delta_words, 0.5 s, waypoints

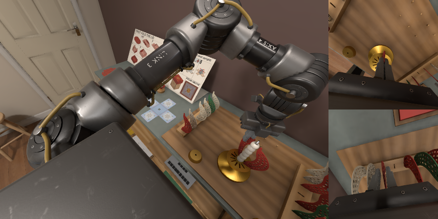R 562 478 99, 0 100 0, -75 0 -66, 16. L 323 432 257, 0 100 0, 95 0 -31, 1. Base. Camera 594, 0 72 69, 100 0 0

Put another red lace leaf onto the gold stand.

R away 1 tipaway 0 close 16 L down 2 away 1 cw 1 open 15 B500500500
